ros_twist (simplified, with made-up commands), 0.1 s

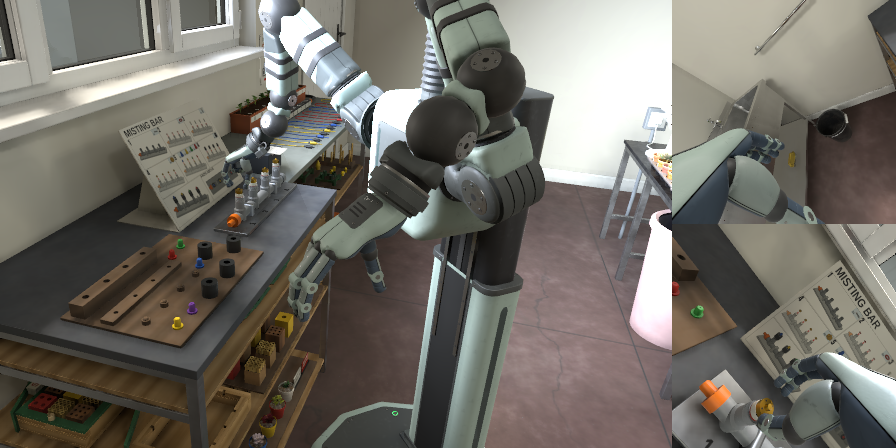R 281 -536 126, 1 -2 -100, 77 -63 2, 32, tips 13 17 105, 20 62 105, 5 61 105, -8 34 55. L 407 351 345, 0 0 -100, -100 0 0, 81, tips 13 10 103, 18 -89 104, 3 -89 105, -11 -90 102. Base. Camera 631 789 662, -40 -81 -43, -91 42 5

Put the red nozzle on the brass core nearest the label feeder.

right_twist: {linear: {x: 0.161, y: 0.106, z: 0.018}, angular: {x: 0.00, y: 0.00, z: 0.00}}
right_gripper: {position: 0.031}
right_thumb: {thumb_x: 0.000, thumb_y: 0.000, thumb_z: 0.000}
right_index: {index_x: 0.000, index_y: 0.000, index_z: 0.000}
right_middle: {middle_x: 0.000, middle_y: 0.000, middle_z: 0.000}
right_ring: {ring_x: 0.000, ring_y: 0.000, ring_z: 0.000}
left_twist: {linear: {x: 0.000, y: 0.000, z: 0.000}, angular: {x: 0.00, y: 0.00, z: 0.00}}
left_gripper: {position: 0.081}
left_thumb: {thumb_x: 0.000, thumb_y: 0.000, thumb_z: 0.000}
left_index: {index_x: 0.000, index_y: 0.000, index_z: 0.000}
left_middle: {middle_x: 0.000, middle_y: 0.000, middle_z: 0.000}
left_ring: {ring_x: 0.000, ring_y: 0.000, ring_z: 0.000}
cmd_vel: {linear: {x: 0.000, y: 0.000}, angular: {z: 0.00}}
